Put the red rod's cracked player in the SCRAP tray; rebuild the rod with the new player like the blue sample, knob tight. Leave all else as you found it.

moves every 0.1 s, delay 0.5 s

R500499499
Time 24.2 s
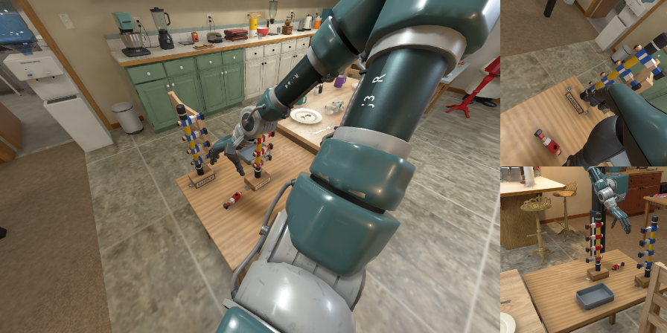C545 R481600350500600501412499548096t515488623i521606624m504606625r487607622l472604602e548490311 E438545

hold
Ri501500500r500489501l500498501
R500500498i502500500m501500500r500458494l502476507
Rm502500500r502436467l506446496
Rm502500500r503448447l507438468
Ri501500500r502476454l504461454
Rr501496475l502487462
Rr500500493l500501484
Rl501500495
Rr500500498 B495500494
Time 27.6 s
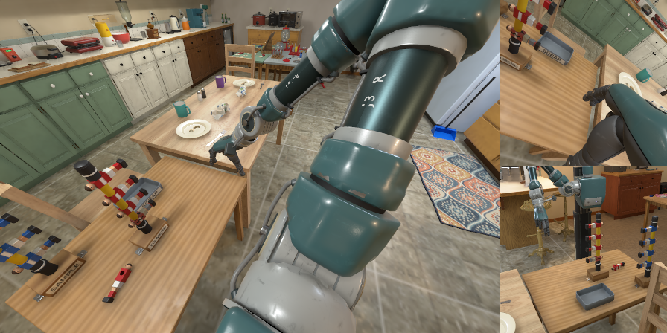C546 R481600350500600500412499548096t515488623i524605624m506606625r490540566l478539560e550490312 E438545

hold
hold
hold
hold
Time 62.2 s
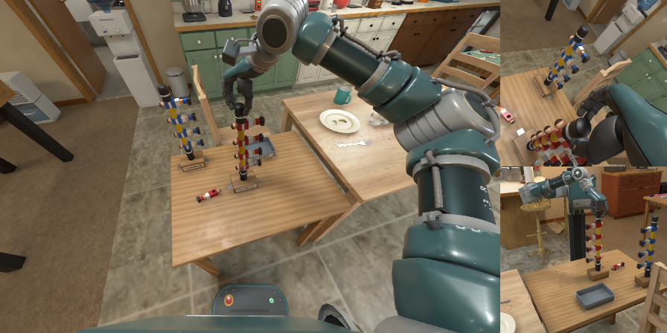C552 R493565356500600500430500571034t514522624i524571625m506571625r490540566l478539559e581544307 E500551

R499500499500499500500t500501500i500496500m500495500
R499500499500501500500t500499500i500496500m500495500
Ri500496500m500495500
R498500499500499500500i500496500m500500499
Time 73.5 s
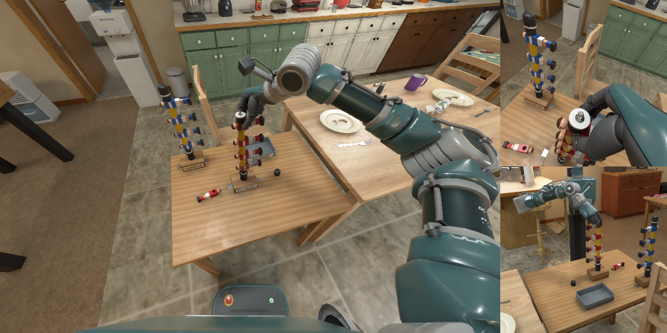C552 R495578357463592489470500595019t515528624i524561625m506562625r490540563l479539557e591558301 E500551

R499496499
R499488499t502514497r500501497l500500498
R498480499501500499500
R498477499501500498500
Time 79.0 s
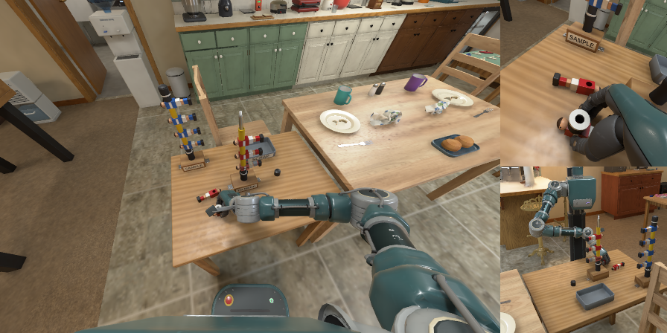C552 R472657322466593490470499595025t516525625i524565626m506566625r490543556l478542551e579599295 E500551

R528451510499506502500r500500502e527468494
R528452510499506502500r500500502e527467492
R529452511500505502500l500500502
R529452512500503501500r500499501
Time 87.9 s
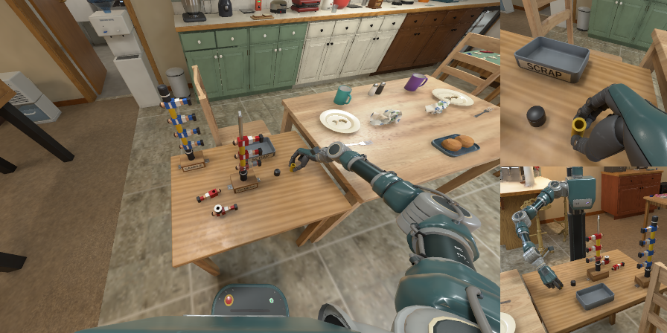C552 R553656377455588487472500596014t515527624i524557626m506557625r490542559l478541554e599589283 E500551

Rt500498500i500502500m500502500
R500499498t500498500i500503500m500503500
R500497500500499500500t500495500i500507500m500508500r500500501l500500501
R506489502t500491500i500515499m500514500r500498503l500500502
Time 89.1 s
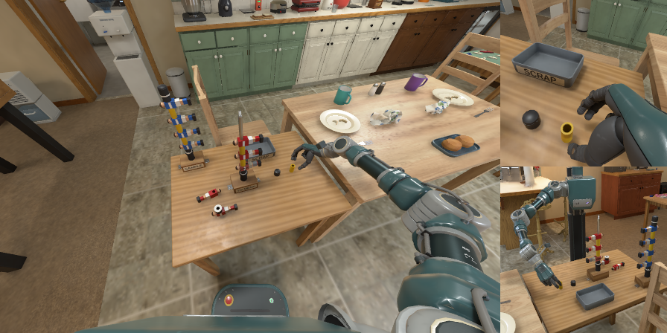C552 R558646378455588487472500596050t515513624i524578625m506578625r490540564l478541556e603584282 E500551

R466455486500500498500l500500501
R467454488500499498500
R466454489500498499500
R465455490500498499500
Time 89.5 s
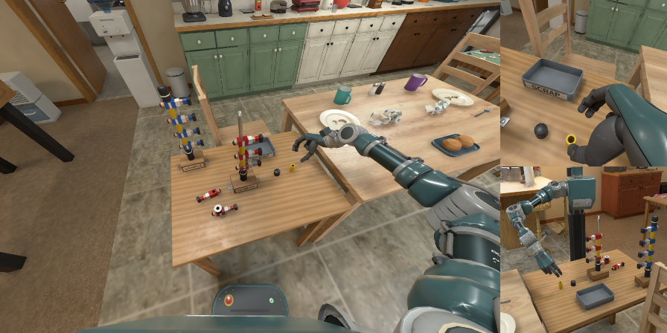C552 R551629374457589488474500596050t515514624i524579625m506579625r490540565l479539558e609575280 E500551

R462457490501498499500
R459459489501498498500e488484518
R457463488e486481520
R454467487500500498500e482484522
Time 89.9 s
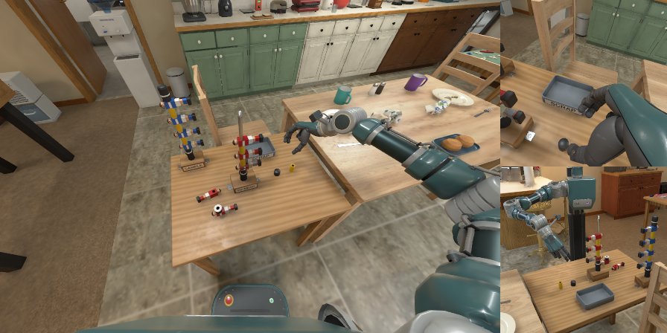C552 R538610369459590488473500596050t515514624i524579625m506579625r490540566l479539560e609568282 E500551

R454473486500501498500e480488522
R460478488e481490519
R471485491500501499500e487492513
R484490495
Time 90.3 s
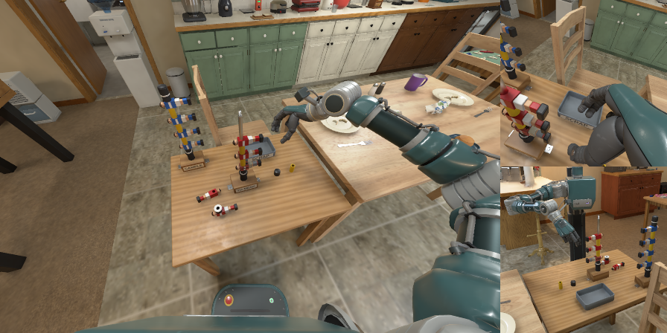C552 R522593365461591488471500596050t515514624i524579625m506579625r490540566l479539560e604561289 E500551

hold
hold
hold
hold
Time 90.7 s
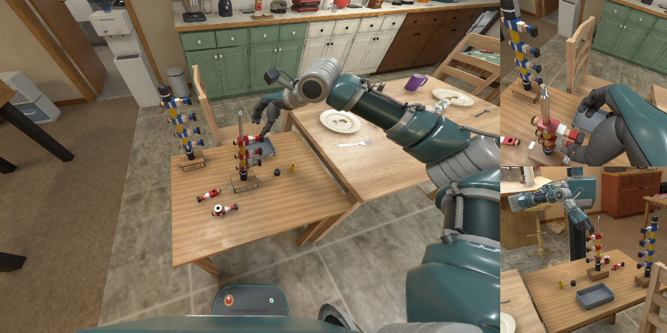C552 R505582360462592489472500596050t515514624i524579625m506579625r490540566l479539560e597556297 E500551

hold
R498501499
hold
hold
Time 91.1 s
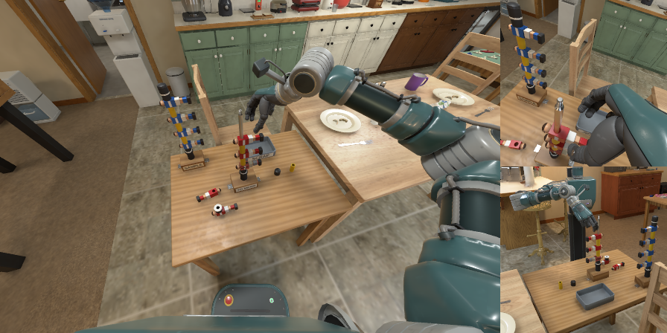C552 R503580359463592489472500596050t515514624i524579625m506579625r490540566l479539560e596555297 E500551

R499500499
hold
hold
R494508498500499500500t500505500i500495500m500495500
R490517496
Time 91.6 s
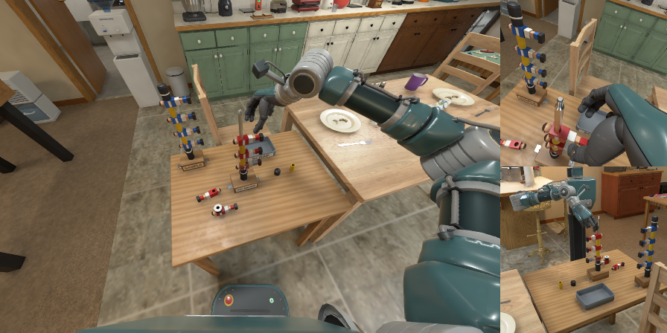C552 R503580359463592489472500596050t515514624i524579625m506579625r490540566l479539560e596555297 E500551

R486525495501498500500t500505500i500495500
R485526495t500504500i500495500m500495500
R487522496t500504500i500495500
R489517496500500500500i500495500m500496500
R493510497t500504500i500495500m500496500
Rt500504500i500495500m500496500
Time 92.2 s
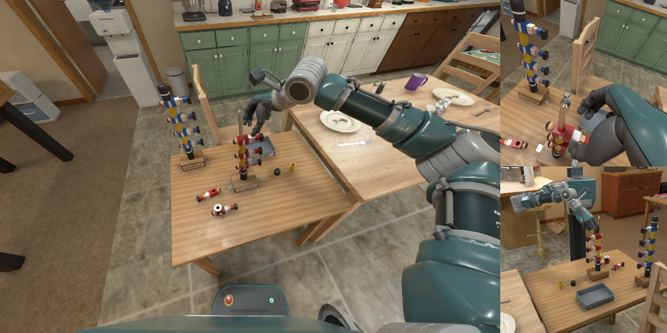C552 R500586359463592489471500596041t515519624i524574625m506574625r490540566l479539560e595558298 E500551

Rt500504500i500495500m500496500
Rt500504500i500495500m500496500
Rt500504500i500495500m500496500
Rt500504500i500495500m500496500
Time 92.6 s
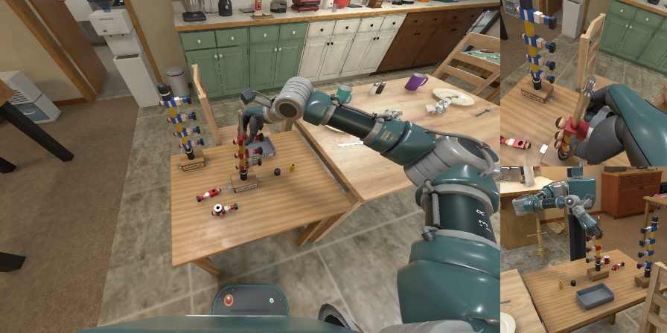C552 R495594357463592488470500595031t515522624i524568625m506569625r490540566l479539560e593562299 E500551

Rt500499500i499500500m500495500
Rt500501500i499499500m501500500
Rt501506499i499497499m500499499r500500499l500500499
Rt501513497i499494498m500497498r500500497l501500497
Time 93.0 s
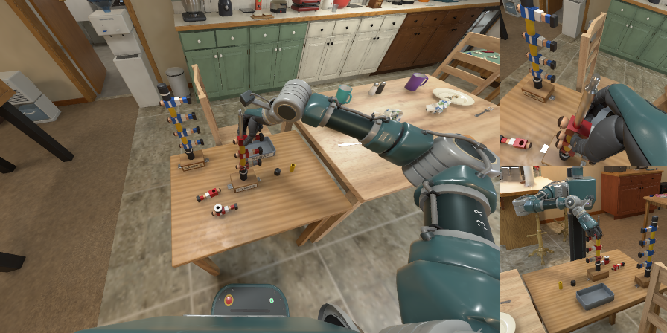C552 R495594357463592488470500595022t515527624i524563626m506564625r490540566l479539560e593562299 E500551

R499497499t501515496i499493498m499495498
R499485499i499493498r500500497
R499470499i499492498m499494498r500500497l501500497
R499456499e498477503
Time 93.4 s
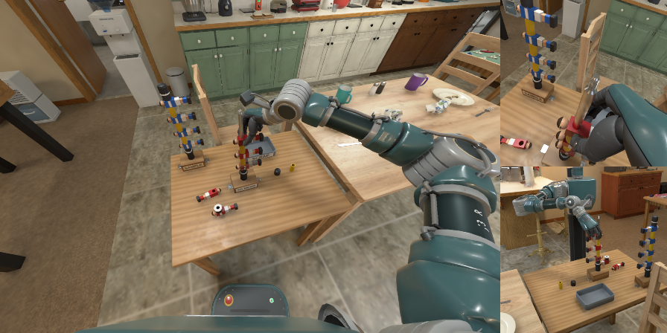C552 R495594358463592489470500595021t515526625i523562626m507563625r490540566l479539560e593562299 E500551

R499446499r500500497
R499441499m500494498r500500497l500500498
R499443499
R501449499500499499500r499500497l500500498
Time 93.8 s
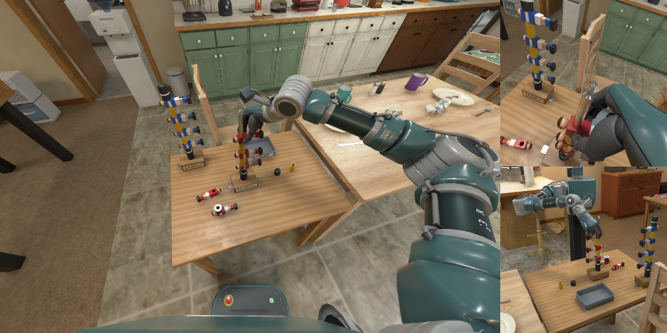C552 R495590357463592489470500595019t515529624i524562626m506563625r491540563l479539557e593561299 E500551

R505459497500498499500
R514479493500497500500e508491493
R524499490500496500500r500501499l500501499
R534519488500494500500
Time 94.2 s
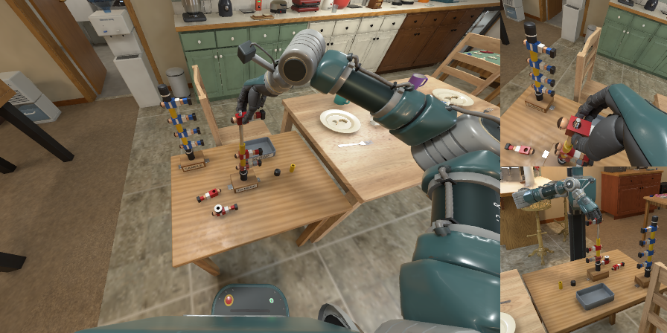C552 R496566357462592489470500596018t515528624i524561626m506562625r491540559l479539554e591549302 E500551

R537531487500493501500
R536541490500493500500r500502499l500501499
R532545493500494500500
R529549495500495500500e522522473
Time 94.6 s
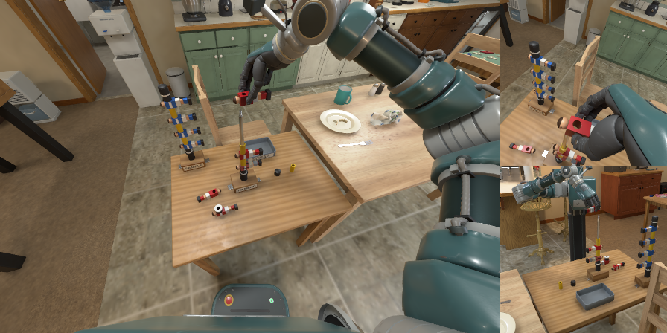C552 R502556355464592487467500594018t515528624i524561626m506562625r490540558l479539552e594545299 E500551

R528550496500496500500e519519474
R527550497500496500500e516517476
R527550498500497500500
R528549498500497500500
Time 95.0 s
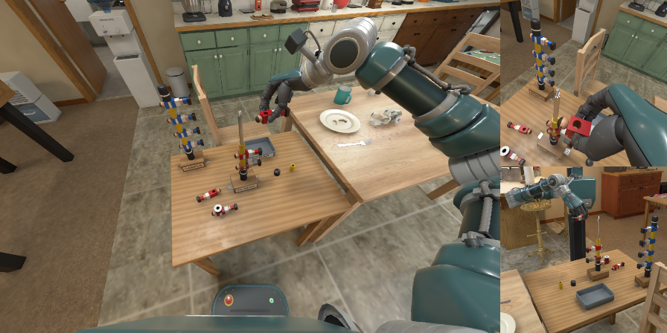C552 R516572352465592484458500591018t515528624i524561626m506562625r490542556l478541551e605555288 E500551

R528549498500497500500
R528549497500497500500
R529549497
R529548497500499500500
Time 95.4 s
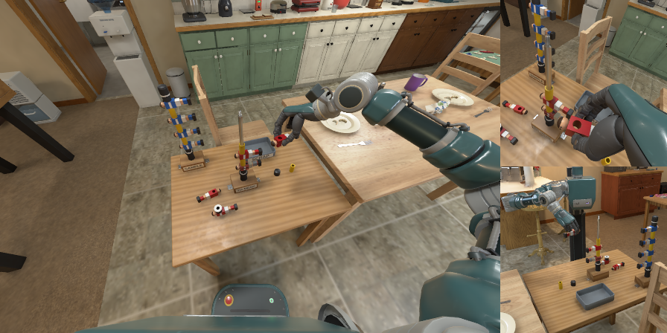C552 R528593351465592482453500588018t515528624i524561626m506562625r490542556l478541551e612563278 E500551

R530548498500499500500
R530548498e502510490
R530548497e501510492
R529547497e499512495
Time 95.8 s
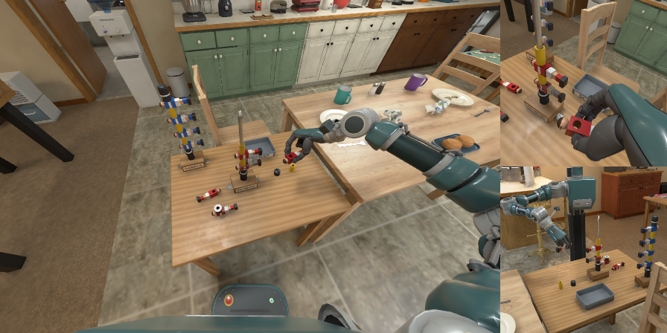C552 R541614350466592480450500586018t515528624i524561626m506562625r490542556l478541551e616569270 E500551

R526546498501499500500
R517542499
R508537499
R501528499
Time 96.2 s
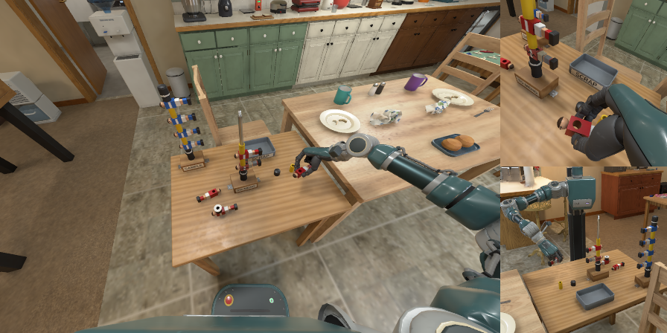C552 R554634349466592480449500586018t515528624i524561626m506562625r490542556l478541551e617574266 E500551

R499519499
R498509499
R499503499
hold
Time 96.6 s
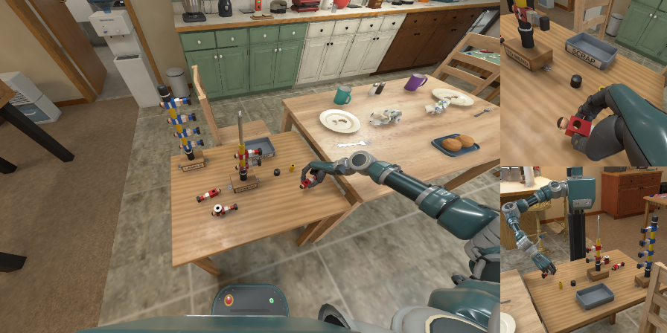C552 R562652349466592480448500585018t515528624i524561626m506562625r490542556l478541551e615580266 E500551

R499499499
hold
hold
R499498499
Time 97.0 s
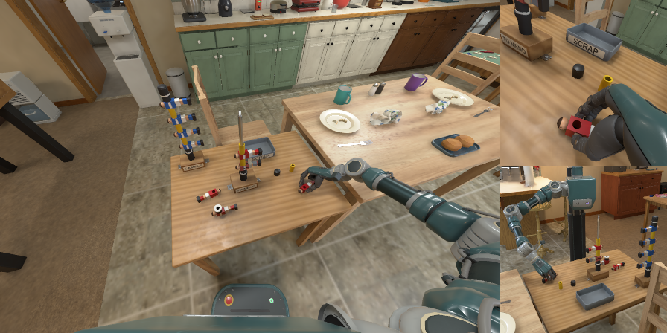C552 R562658349467592480448500585018t515528624i524561626m506562625r490542556l478541551e613583266 E500551

hold
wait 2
R499499499500499500500t501506499i499496499m500497499
R499499499500498500500t499500500i500499500m500499500
R499498499500500500500t500499500i500501500m500501500
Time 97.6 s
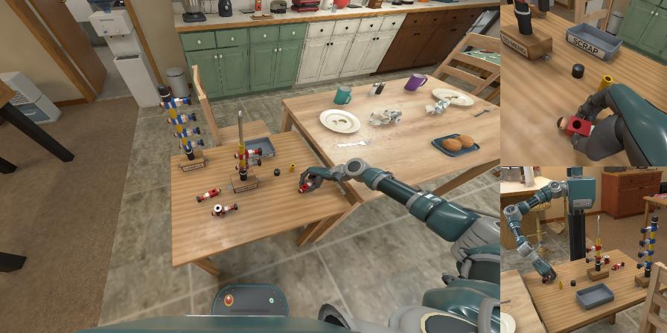C552 R562658349467592480448500585018t515528624i524561626m506562625r490542556l478541551e613583266 E500551

Rt500499500i500502500m500502500
Rt500499500i500503500m500503500
R500497500500499500500t500498500i500503500m500503500
R505489503t500492500i500510500m500508500r500500503l500500502
R509479506500501500500t501488500i500514500m500512500r500499504l500499503
R512469508t501492500r500497505l501498506
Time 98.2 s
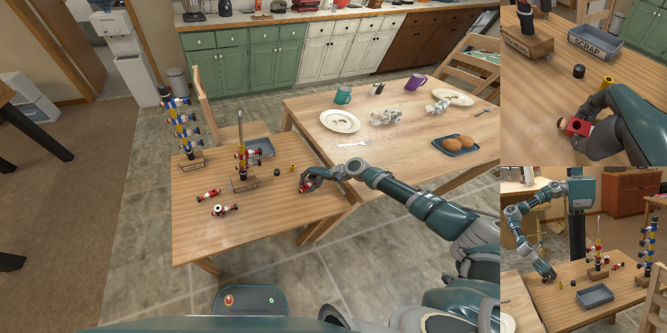C552 R562657349467592480447500585021t514526625i524562626m506563626r490542556l478541551e613583266 E500551

R508463509500502500500i500506499r500499506
R493463507499504500500l500500503e504484503
R477466505499505501500r500501503l500500503
R464466504499506502500r500500502l500500502
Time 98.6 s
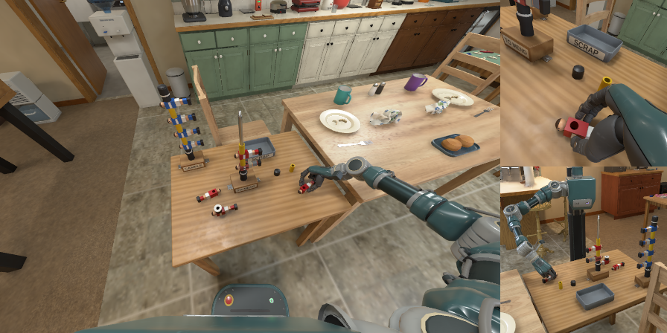C552 R563655350467592479447500585032t514522625i524569626m506569625r490542558l478541552e614582266 E500551

R458466503499506502500
R456465502499505501500l500500501
R457465502499504501500
R457464502499503502500
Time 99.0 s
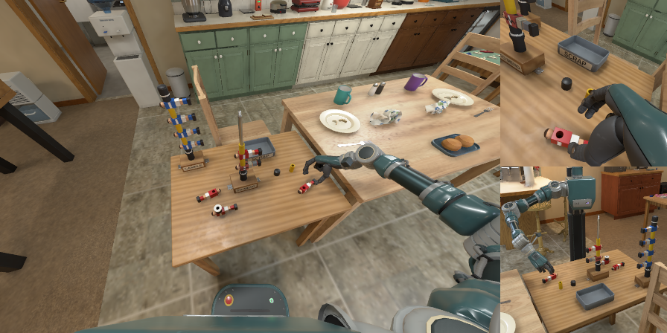C552 R563641353465592480451500587047t515516624i524578625m506577626r490541564l479539557e616575267 E500551

R457464503499503502500e492490519
R457464503499504501500e490490521
R457464503500505501500e488491522
R457465503500505501500
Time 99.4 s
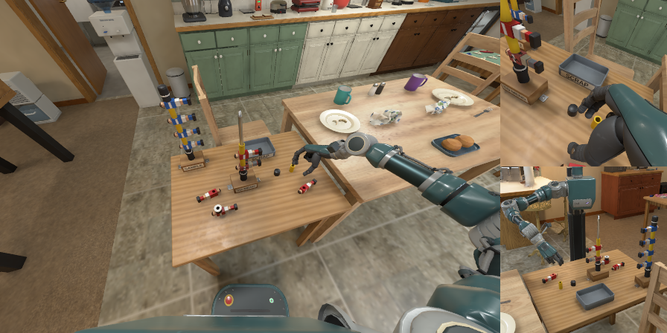C552 R547626355462591482457500591047t515516624i524578625m506578626r490540566l479539559e615572271 E500551

R457465503500505501500
R457465504499504501500
R459466503499504501500
R466472503500504501500
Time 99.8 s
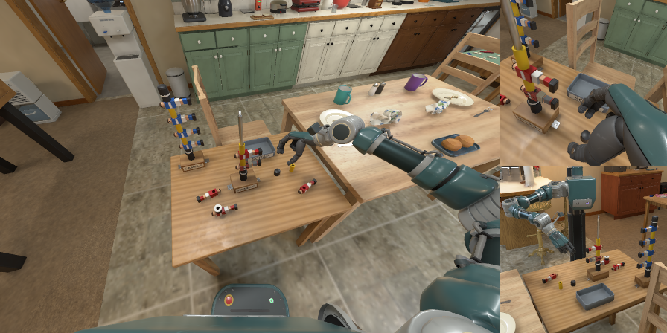C552 R529612356459590483462500593047t515516624i524578625m506578626r490540566l478539560e611568279 E500551

R475480501500503501500
R487489500
R495496499
R499499499
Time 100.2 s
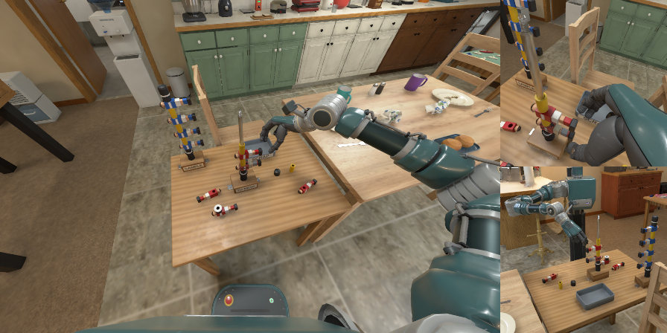C552 R512597358456589485468500595047t515516624i524578625m506578626r490540566l478539560e603565290 E500551

hold
hold
hold
R499500499
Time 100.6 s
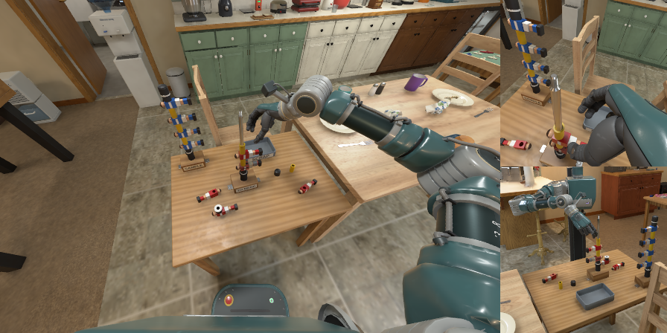C552 R503590359455588486472500596047t515516624i524578625m506578626r490540566l478539560e599563294 E500551

R499501499
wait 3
R493507498t500505500i500495500m500495500
R487516497
R482523495500501499500t500505500m500495500e492507506
R482524495t500505500i500496500m500495500
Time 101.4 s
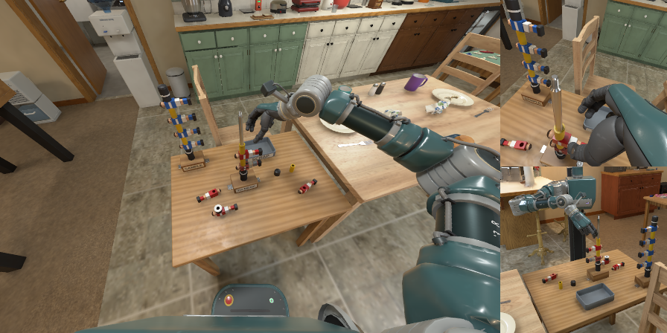C552 R503590359455588487471500596047t515516624i524578625m506578626r490540566l478539560e599563294 E500551

R484521495t500504500i500496500m500495500
R487517496t500504500i500496500m500495500
R493510497t500505500i500496500m500494500
R497503498t500505500i500496500m500494500
Rt500505500i500496500m500494500
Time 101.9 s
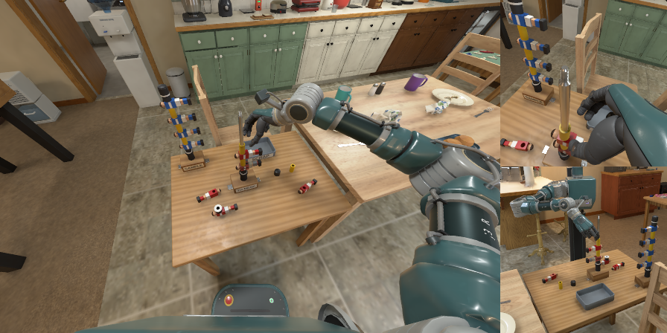C552 R498597358455588487472500596037t515521625i524573625m506572626r490540566l478539560e596566296 E500551

Rt500505500i500496500m500494500
Rt499500500i500496500m500494500
Ri500496500m500494499
Ri500496500m500499499
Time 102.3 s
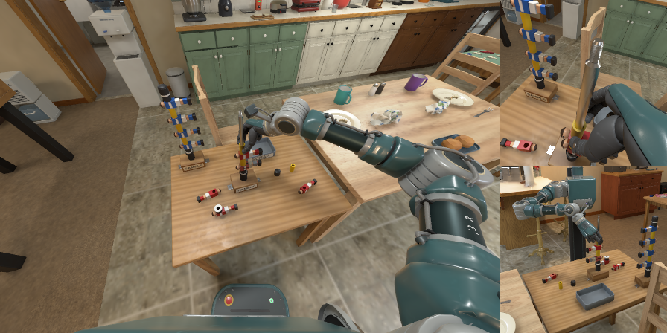C552 R494603357455589487472500596026t515526625i524568625m506566626r490540566l478539560e594569297 E500551

Ri500496500
Ri500495500
Ri500495500
Rt501503499i500499500
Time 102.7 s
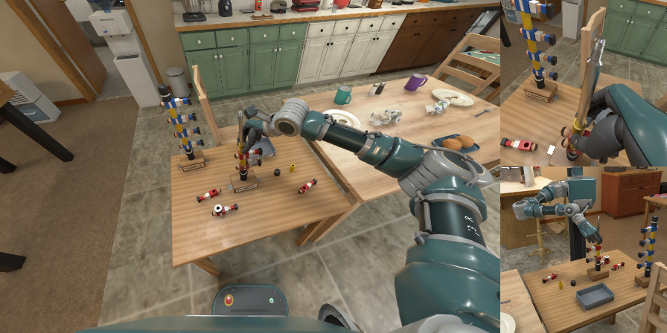C552 R494603357455589487472500596018t515528625i524563625m506559626r490540566l478539560e594569297 E500551

Rt501508498i499499499m500498499r500500499l501500499
Rt501509498i499499499r500500497l501500497
Rt501506499i499497499
Rm500499500r500500497
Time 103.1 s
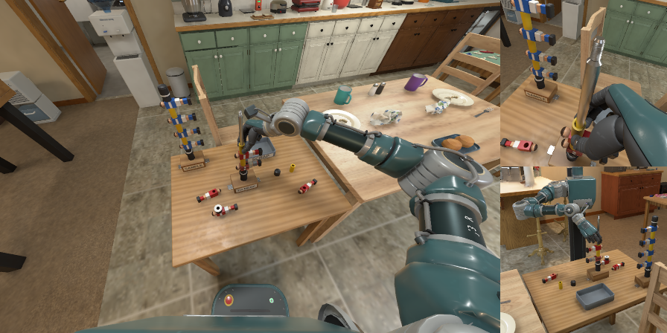C552 R494603357455589487472500596016t514527625i524559626m506558625r490540566l478539560e594569297 E500551

Rt501504499l500501498
Rr499501498
hold
R499499499
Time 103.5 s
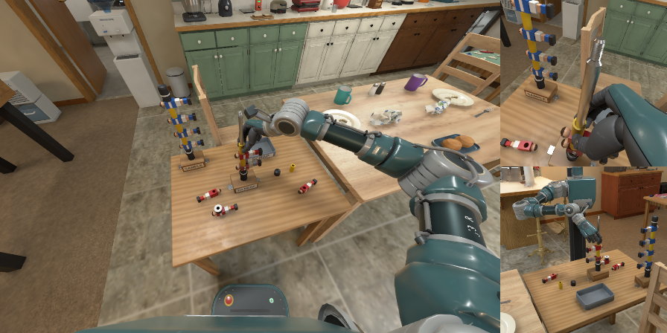C552 R494603357455589487472500596014t514530624i524559626m506558625r491540564l479539558e594569297 E500551

R499489499
R499475499
R499459499
R499449499e497475506
R499444500e498472505
R499443500e495472506
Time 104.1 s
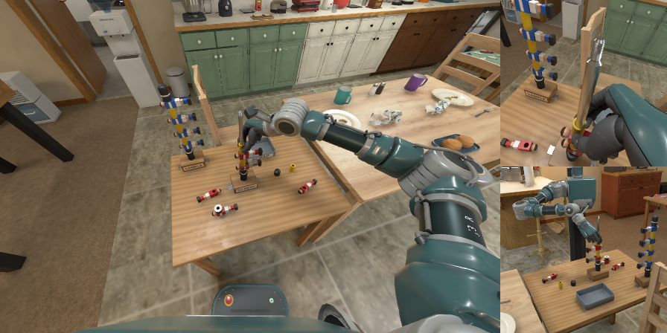C552 R494603357455589487472500596014t515529624i524559626m506558625r490541561l479540555e594568297 E500551

R499443499
R499444499
R497449499
R494457499
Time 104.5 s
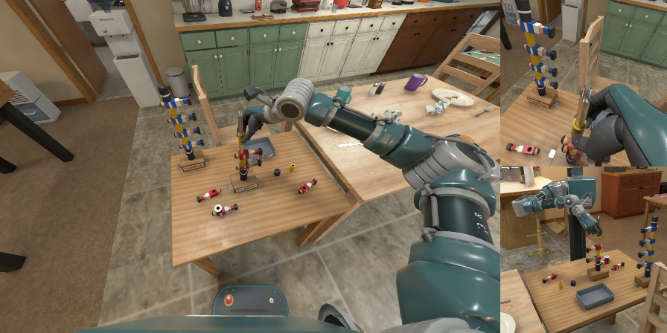C552 R494588357455588487473500596014t515529624i523559626m506558625r490541561l479540555e594562299 E500551

R486476500500502500500
R477495500500504500500
R467514500500506499500e480496512
R459525500501508499500
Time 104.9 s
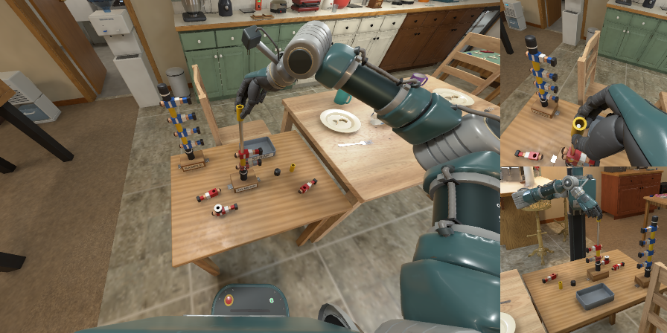C552 R494562357455588487473500596014t515529624i523559626m506558625r490541561l479540555e590548302 E500551

R455532499501509500500
R456537499500510500500
R461540499500510500500
R465543499500511500500
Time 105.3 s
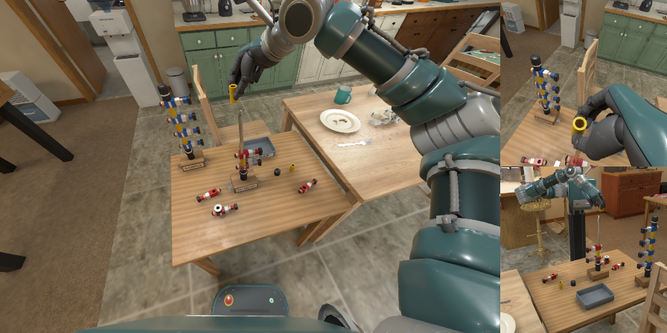C552 R488554358455588489476500597014t515529624i523559626m506558625r490541561l479540555e584544306 E500551

R470547499500512500500e472518510
R474550499501512500500
R479552498501513500500
R483553497500513500500e477527504
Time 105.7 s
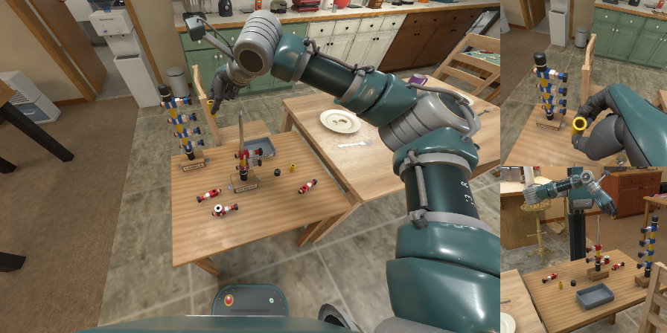C552 R472566358454589494487500599014t515529624i523559626m506558625r490541561l479540555e575546311 E500551

R485553498500512500500e478527502
R485554499500511500500e477530500
R485555499500509500500e474530499
R485554499500507500500
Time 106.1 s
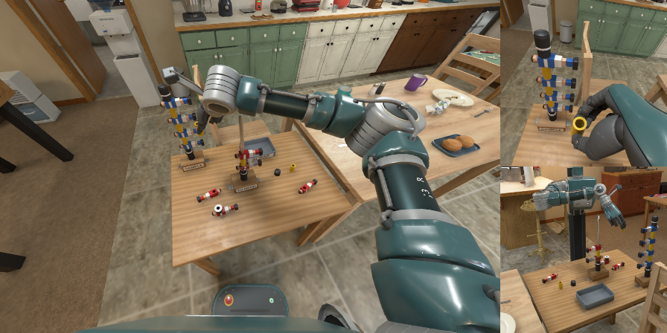C552 R459588358454589503505500600014t515529624i523559626m506558625r490541561l479540555e560557315 E500551

R485554500
R485554501e480530493
R487553501501499500500e481526493
R488550501501498500500m500498499e483525492
